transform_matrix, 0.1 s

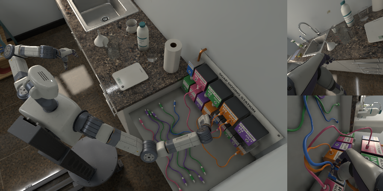R 479 -771 109, 55 -52 -65, 58 80 -15, 2, tips 14 34 125, 16 59 126, 7 45 63, -10 43 55, -22 42 51. L 401 199 272, 0 0 -100, -100 0 0, 96, tips 15 12 123, 21 -106 124, 4 -106 125, -13 -107 122, -28 -104 102. Base. Camera -152 -688 1375, 42 26 -87, 47 -88 -4
right matrix: -0.598 0.578 0.555 0.479 0.292 0.802 -0.521 -0.771 -0.746 -0.150 -0.648 0.109; gripper: 0.002; thumb: 0.014 0.034 0.125; index: 0.016 0.059 0.126; middle: 0.007 0.045 0.063; ring: -0.010 0.043 0.055; little: -0.022 0.042 0.051
left matrix: 0.001 -1.000 0.000 0.401 -1.000 -0.001 0.000 0.199 0.000 0.000 -1.000 0.272; gripper: 0.096; thumb: 0.015 0.012 0.123; index: 0.021 -0.106 0.124; middle: 0.004 -0.106 0.125; ring: -0.013 -0.107 0.122; little: -0.028 -0.104 0.102
base: 0.000 0.000 0.000

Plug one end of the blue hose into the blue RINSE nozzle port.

right matrix: -0.596 0.579 0.556 0.480 0.292 0.801 -0.522 -0.772 -0.748 -0.150 -0.647 0.109; gripper: 0.000; thumb: 0.018 0.062 0.113; index: 0.021 0.033 0.114; little: -0.021 0.041 0.051
left matrix: 0.001 -1.000 -0.001 0.402 -1.000 -0.001 0.000 0.198 0.000 0.001 -1.000 0.272
